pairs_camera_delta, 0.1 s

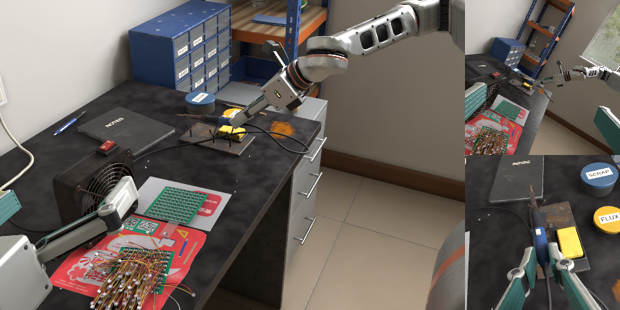R 18 -85 1128, -64 43 64, 43 -48 76, 19. L -178 41 531, 25 -46 85, 93 -12 -34, 144. Camera 629, 1 -84 -54

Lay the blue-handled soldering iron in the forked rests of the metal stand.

R: position x=+2 y=+4 z=+4 rotation rx=-1.5 ry=+0.0 rz=+0.9 grip=-18 | L: position x=+0 y=+0 z=+0
